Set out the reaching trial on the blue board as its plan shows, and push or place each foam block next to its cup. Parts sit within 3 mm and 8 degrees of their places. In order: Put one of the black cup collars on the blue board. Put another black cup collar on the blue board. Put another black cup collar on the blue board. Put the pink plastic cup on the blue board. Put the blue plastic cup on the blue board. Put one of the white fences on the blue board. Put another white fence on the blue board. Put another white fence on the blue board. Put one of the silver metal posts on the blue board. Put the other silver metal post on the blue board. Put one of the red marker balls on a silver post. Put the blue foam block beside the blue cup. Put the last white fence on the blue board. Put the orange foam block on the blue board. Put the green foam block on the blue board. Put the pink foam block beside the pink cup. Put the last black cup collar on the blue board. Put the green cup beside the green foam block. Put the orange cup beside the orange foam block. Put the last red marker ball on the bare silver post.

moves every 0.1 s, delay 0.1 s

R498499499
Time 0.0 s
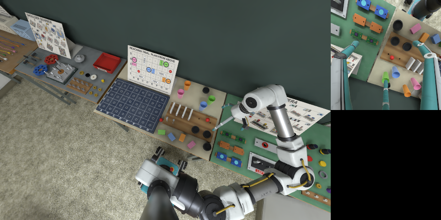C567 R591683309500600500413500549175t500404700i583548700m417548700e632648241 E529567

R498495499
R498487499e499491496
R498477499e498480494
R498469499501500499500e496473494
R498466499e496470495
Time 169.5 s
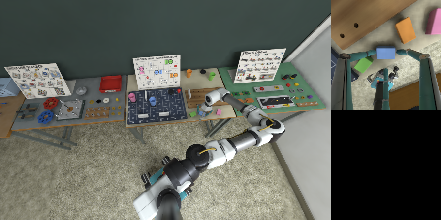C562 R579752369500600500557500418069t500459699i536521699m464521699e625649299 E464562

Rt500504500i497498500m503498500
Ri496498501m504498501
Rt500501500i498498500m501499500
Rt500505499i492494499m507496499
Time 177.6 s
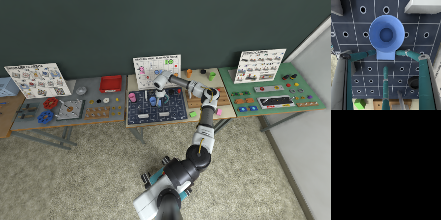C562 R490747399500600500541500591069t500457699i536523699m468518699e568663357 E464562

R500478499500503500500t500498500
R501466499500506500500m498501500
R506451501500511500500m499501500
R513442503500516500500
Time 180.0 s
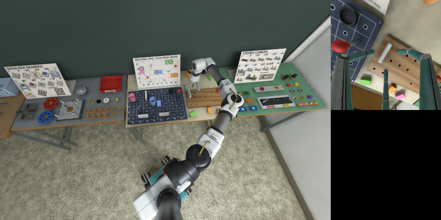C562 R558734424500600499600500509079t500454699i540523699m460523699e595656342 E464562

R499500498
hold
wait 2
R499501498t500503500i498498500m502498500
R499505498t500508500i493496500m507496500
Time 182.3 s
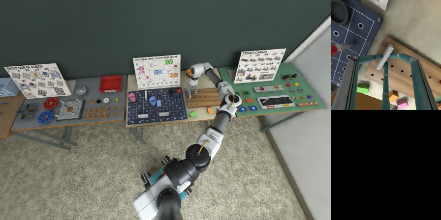C562 R557744424500600500600500509020t500483699i514508700m486508700e594659343 E464562

Rt500520493i476486489m525486489
Rt500530486i464478480m536478480
Rt500528488i476481486m524481486
R500496499t500522491i483483490m516483490
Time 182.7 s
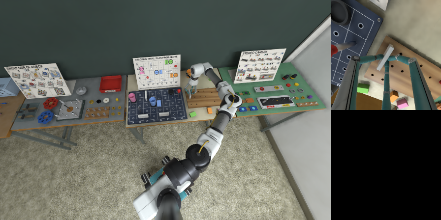C562 R557744424500600500600500509006t500487698i504507697m496507697e594659343 E464562

R500492499t500519492i486483491m513483491
R499486499t500518493i488483492m512483492
R499481498i489484493m510484493
R499477497500502500500t500525490i486483491m513482491
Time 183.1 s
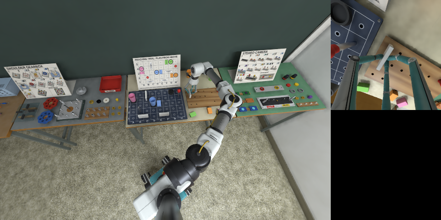C562 R557742424500600500600500509006t500485698i505505697m496505697e594659342 E464562

R499474496500507500500t500527489i484481490m515481490
R497471494500512500500t500526490
R494469489500518500500t500525490i484480490m514480490
R490469483500521500500
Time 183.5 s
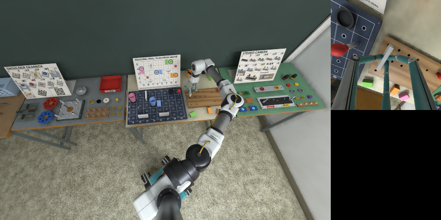C562 R557734423500600500600500501006t500485698i505505697m496505697e595657342 E464562

R487472477500523500500i486480490
R483476473500524500500
R479480471500525500500m513480490
R476485470500525500500t500527489i486479490m513479490
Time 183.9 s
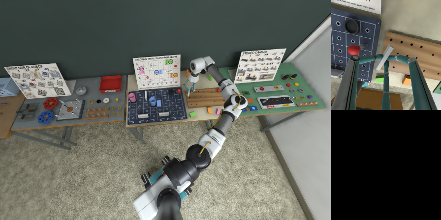C562 R553726417500600500597500476006t500485698i505505697m495505697e598655339 E464562

R474489470499525500500i487479490
R472492472499524500500
R470495474499524500500m512479491
R468497476500524500500e497497504
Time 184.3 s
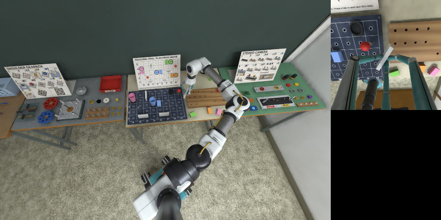C562 R545723408500600500587500451006t500484698i505504697m495504697e600655338 E464562

R466498478500525500500i488478491m511478491
R464499481500525500500
R463500484499525500500
R462502488499525501500t500529488i489478491m510479491
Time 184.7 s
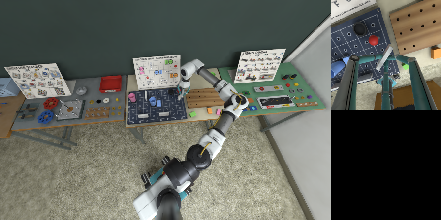C562 R534723402500600500570500429006t500484698i505504697m495504697e598654339 E464562

R462504491500525501500
R462506493500524500500i490478491m509478492
R462509496500524500500
R464513498500524500500
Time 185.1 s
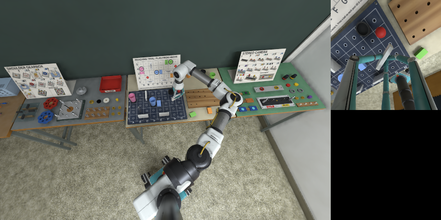C562 R522725399500600500548500412006t500484698i505503697m495503697e593655344 E464562

R468516499500523500500t500530487i490478491
R474519500501521500500
R480520500501519500500
R487520500501516500500t500532486i488476490m511477490
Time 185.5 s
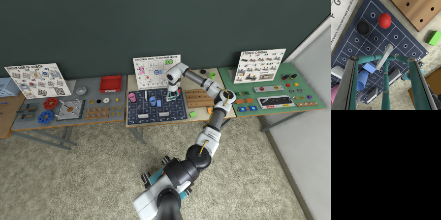C562 R512730400500600500525500403006t500484698i505503697m495503697e586657349 E464562

R492518499500513501500t500534486i487475489m513476489
R497515499500509501500t500534485m513475489
R499512499t500535485
R500508498
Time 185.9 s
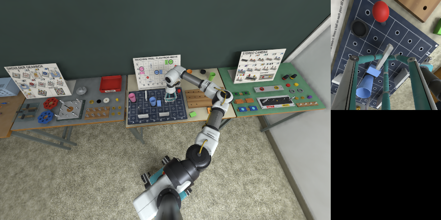C562 R509736400499600500511500401006t500484698i505503697m495503697e583659350 E464562

R500504498501501500500
hold
hold
hold
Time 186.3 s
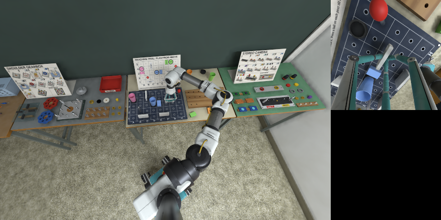C562 R509738400499600500509500400006t500484698i505503697m495503697e584660350 E464562

Rt500534485i488475489m512476489
R499499497
R498499496
R498500496500499499500
R499502497
R499503498t500535484i487475488m512475489
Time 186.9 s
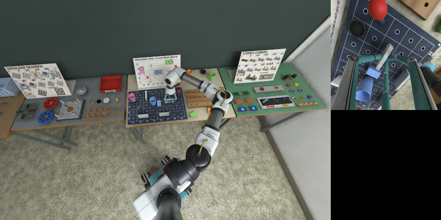C562 R509739399500600501509501400006t500484698i505503697m495503697e584660350 E464562

R500504498500500500500
R500504498e499499501
R500505498t500536484i487474488m513474488
R500505499i486473488m514474488
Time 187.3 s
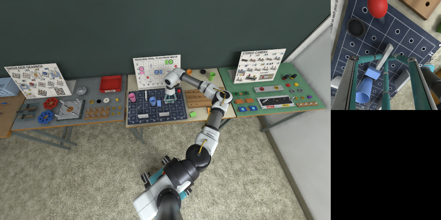C562 R509740399500600500510500401006t500484698i505503697m495503697e583660350 E464562

R500505499t500537483
R500504499
R499504498
R499504498
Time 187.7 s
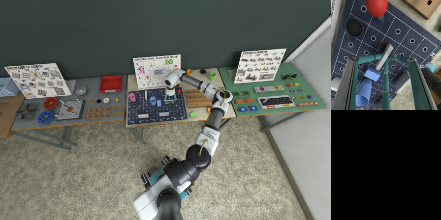C562 R509742399500600500510500401006t500484698i505503697m495503697e583659350 E464562

R499503499
R500502499
hold
hold
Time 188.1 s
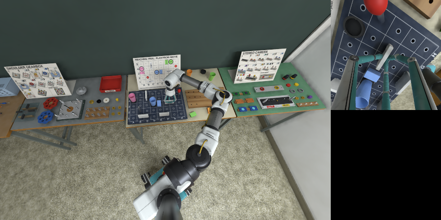C562 R509743399500600500510500400006t500484698i505503697m495503697e583660350 E464562

R500499499t500528488i486486492m513487492
R500498499t500510497i496493498m503493498
Rt500499500i501500500m499500500
Rt500498500
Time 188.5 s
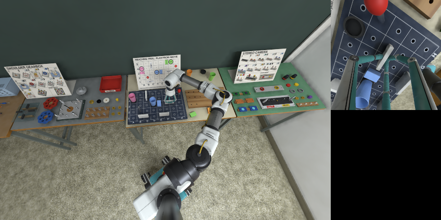C562 R509743399500600500510500401006t500484697i505504697m495504697e583660350 E464562

R500498498t500498500i502500500m498500500
R500497498t500499500i502500500m498500500
R500494498t500495500i508503500m492503500
R500489498t500486501i517509502m483509502
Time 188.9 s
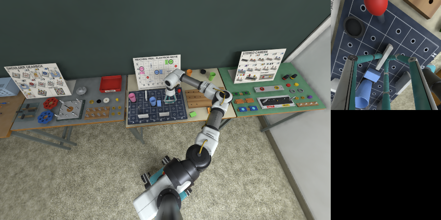C562 R509743399500600500510500401011t500480698i507505697m493505697e583660350 E464562

R501479498500498500500t500482501i520511502m480511502
R506470497500494500500t500488501i515509502m485509502
R522468494500489500500t500497501
R541473490500485500500t500502500
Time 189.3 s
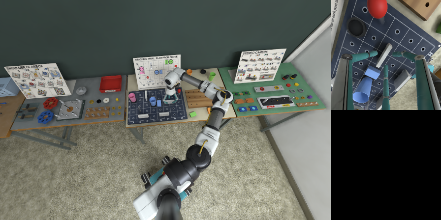C562 R510738399500600500512500401054t500463699i527516699m473516699e584658350 E464562

R558484485500482500500t500503500i501500500
R567493483500480500500i501500500m499500500
R571499482500479500500
R572501482499478500500
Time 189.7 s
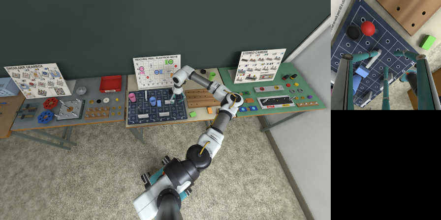C562 R525732396500600501530501405056t500465699i530517700m470517700e597656341 E464562

R573502481499478500500
R573502481500478499500
R573503481500479499500
R573502481500479499500e533492451
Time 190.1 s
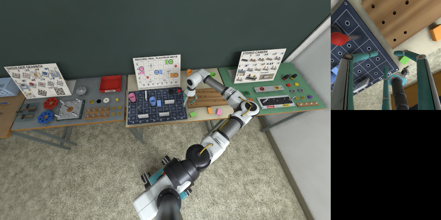C562 R548733390499600500552500415056t500465699i530517700m470517700e611653326 E464562

R573502482500479500500e528494453
R573502482500478500500e525494453
R571503482500479500500e522494454
R568504482500480500500e518494458
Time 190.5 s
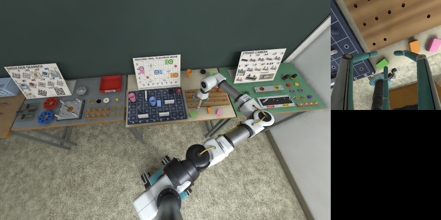C562 R571734385500600500571500429056t500465699i530517700m470517700e621651310 E464562

R561505484500482500500e514495464
R554508486500484500500e510497472
R540513489500486499500e506499482
R528517492500489499500e503502491
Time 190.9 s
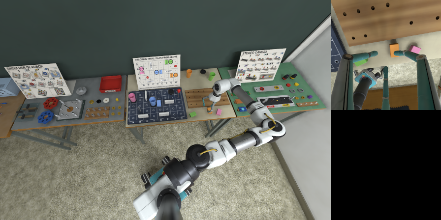C562 R592736380499600500584501446056t500465699i530517700m470517700e626649298 E464562

R515517495
R507513498
R502507499500499500500
hold
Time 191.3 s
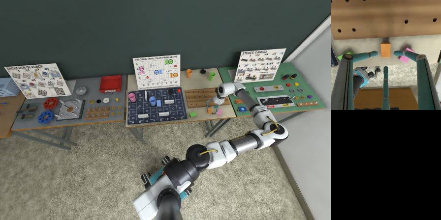C562 R599742378500600500589500454056t500465699i530517700m470517700e627649295 E464562

hold
hold
R499499499
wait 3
R499499499
hold
hold
R498502499
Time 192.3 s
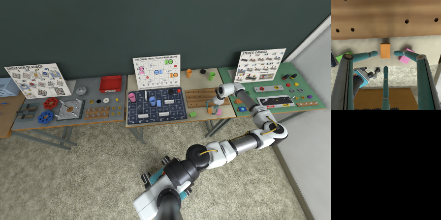C562 R599743378500600500589500454056t500465699i530517700m470517700e626649295 E464562

R498505500
R498511500
R498516500
R499519499
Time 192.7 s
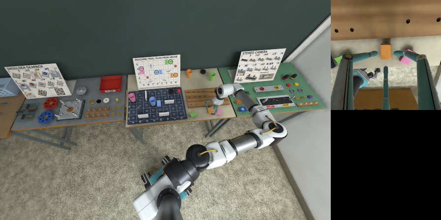C562 R599745379500600500589500454056t500465699i530517700m470517700e626649296 E464562

R499518498
R499514499
R499510499
hold
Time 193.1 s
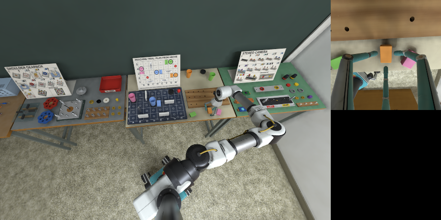C562 R599751378500600500589500454056t500465699i530517700m470517700e626650297 E464562

hold
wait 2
Rt500503500i497498500m503499500
Rt500508500i492496500m508496500
Rt500502500i497499500m502499500
